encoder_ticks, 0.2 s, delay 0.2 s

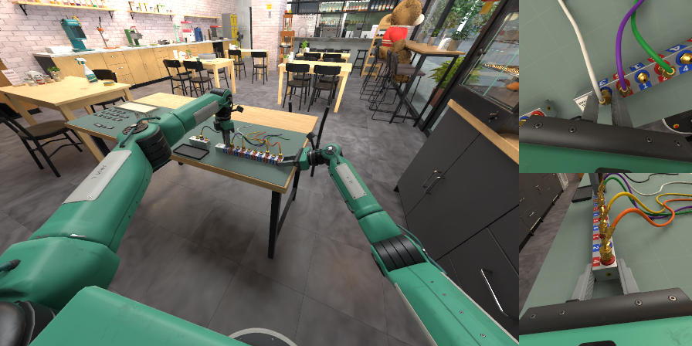R joints 57 4 -37 56 -90 65 -61, 767 90 20, 11 92 -38, 99 -12 0, 35. L joints 91 27 -85 37 -94 94 -34, 808 368 49, 0 1 -100, -69 -72 0, 18. Torso joints 474. Camera 139 24 472, 74 20 -64, 26 -97 0
2701,2090,1631,2686,1023,2788,1351,35,3082,2353,1078,2472,978,3113,1665,18,474

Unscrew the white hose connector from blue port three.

2701,2091,1631,2687,1022,2787,1352,24,3081,2348,1082,2462,977,3117,2000,8,474
